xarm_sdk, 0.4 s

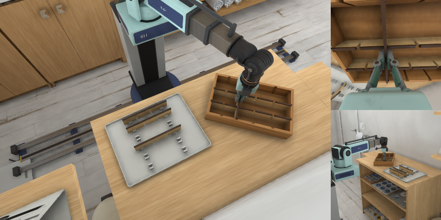R 631 178 57, 0 -1 -100, 66 75 0, 5. Base. Camera 932 -279 831, -44 16 -88, 41 91 -4
arm.set_servo_cartesian([630.5, 177.7, 56.8, -179.9, 0.4, 138.3])
arm.set_gripper_position(43)
base.move(0.0, 0.0, 0.0)

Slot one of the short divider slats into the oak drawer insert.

arm.set_servo_cartesian([630.5, 177.7, 47.4, -180.0, 0.4, 138.3])
arm.set_gripper_position(0)
base.move(0.0, -0.1, 0.0)
